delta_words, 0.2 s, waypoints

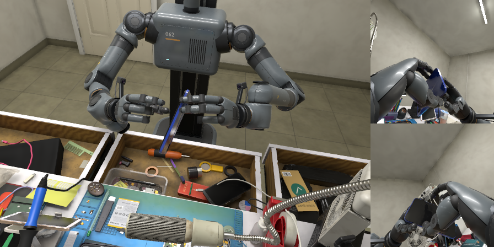R -32 390 469, 98 -1 -17, -13 -70 -70, 43, tips 16 6 119, 27 87 120, 6 44 75, -13 40 67. L 26 383 471, -100 9 1, 8 72 69, 69, tips 17 -7 124, 28 -94 125, 6 -90 125, -14 -43 56. Camera 767, 4 68 73, 100 -6 0

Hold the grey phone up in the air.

R right 1 tipaway 0 open 1t500500500i500500500m500500500r500500500 L right 1 up 1 away 1 tipnear 1 ccw 3 tipright 2 close 15t503472497i499518501m500512499r500500500
